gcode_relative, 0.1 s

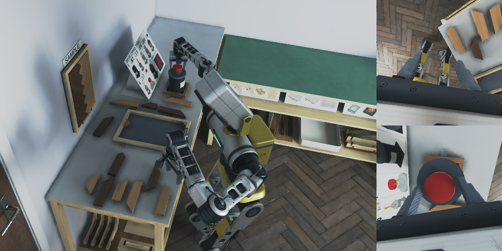R 19 -847 182, -6 -26 -96, -97 25 -1, 74. L 340 101 343, 0 0 -100, 26 -97 0, 69. Base. Camera 656 989 1506, -27 -68 -68, -95 32 6

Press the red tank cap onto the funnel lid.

T1 G91 G1 X0.4 Y2.0 Z9.2 A0.2 B0.0 C0.0 S73.6
